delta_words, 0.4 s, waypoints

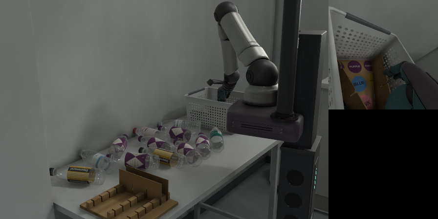R 297 581 1987, 2 99 14, -11 -14 98, 96, tips 15 -13 123, 21 101 126, 3 106 126, -13 107 121, -28 105 102. Base. Camera 1453, -1 29 96, 100 2 0

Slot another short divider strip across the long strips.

R left 19 up 8 away 13 tipaway 4 cw 28t500500500i500504498m500500500r500500500l500500500
